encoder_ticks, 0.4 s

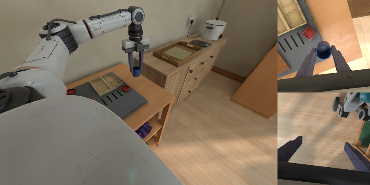R joints 13 99 25 131 -57 111 -131, 249 -351 303, 0 0 -100, 0 100 0, 128. L joints 99 69 -91 78 92 -97 -95, 475 490 185, 0 0 -100, 97 -26 0, 45. Torso joints 359. Base. Head 49 44. Camera 122 62 532, 47 54 -69, 75 -66 0
2200,3173,2329,3540,1405,3313,553,128,3170,2828,1012,2940,3092,939,966,45,359,0,0,2048,2605,2547

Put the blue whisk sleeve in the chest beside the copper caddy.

2203,3171,2330,3542,1407,3315,555,128,3171,2830,1013,2942,3092,937,966,35,359,-4,0,2065,2605,2548
